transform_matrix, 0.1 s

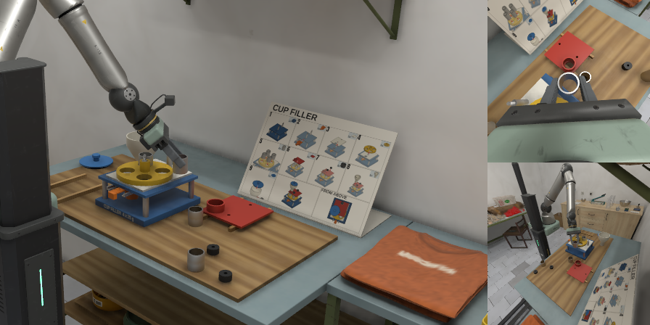R -127 -475 976, -46 -47 -76, -71 70 0, 40. Base. Camera -1266 688 1590, 58 -73 -35, -77 -64 5
matrix: -0.530 -0.715 -0.456 -0.127 -0.542 0.699 -0.466 -0.475 0.652 0.001 -0.758 0.976; gripper: 0.040
base: 0.000 0.000 0.000

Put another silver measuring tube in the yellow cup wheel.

matrix: -0.529 -0.714 -0.459 -0.085 -0.542 0.700 -0.465 -0.478 0.653 0.002 -0.757 0.994; gripper: 0.001
